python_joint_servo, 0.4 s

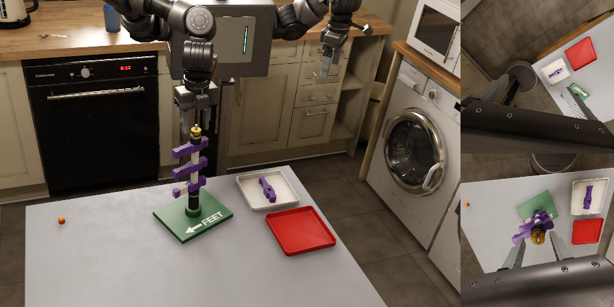R joints 128 15 -121 92 -69 35 149, 550 -160 337, 0 0 -100, -25 97 0, 50. L joints 153 37 -124 122 -72 45 -141, 401 279 428, 0 0 -100, 78 -63 0, 110. Torso joints 718. Camera 1638 -355 1050, -78 22 -58, 22 97 7
right.servo_j([2.230, 0.267, -2.114, 1.611, -1.203, 0.615, 2.601])
right.gripper.move(0.050)
left.servo_j([2.677, 0.644, -2.169, 2.134, -1.251, 0.786, -2.466])
left.gripper.move(0.110)
torso.move(0.718)

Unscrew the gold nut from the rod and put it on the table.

right.servo_j([2.198, 0.277, -2.087, 1.615, -1.224, 0.585, 2.750])
